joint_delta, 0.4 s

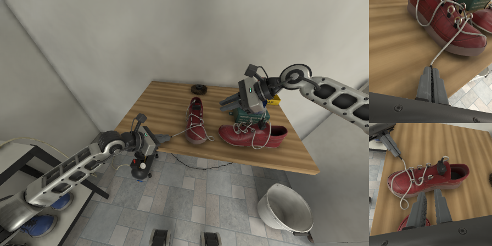R joints 66 54 -63 101 -78 57 -60, 505 -127 148, 26 70 -66, 94 -2 35, 15. L joints 12 43 -34 119 -130 43 -8, 442 95 19, 55 -64 -53, -76 -65 0, 2. Torso joints 407. Base. Camera 121 4 432, 71 3 -71, 5 -100 0

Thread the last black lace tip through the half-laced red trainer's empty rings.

L500498499498498500500516 B500500500
